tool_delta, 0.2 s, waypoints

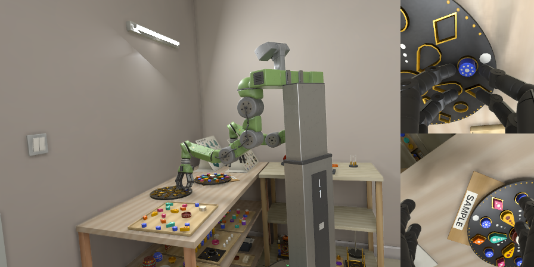R 225 378 1966, 0 100 0, -80 0 -60, 126, tips 18 -74 147, 18 74 147, -18 74 147, -18 -74 147. L -133 460 1697, -13 97 -19, 84 0 -55, 28, tips 18 22 147, 18 -22 147, -18 -20 146, -18 20 146. Base. Camera 497, -1 7 100, 100 7 0

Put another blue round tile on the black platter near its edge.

R500500500500500500500 L490507487500499500502t500502499i500499500m500498500r500502500 B500500500
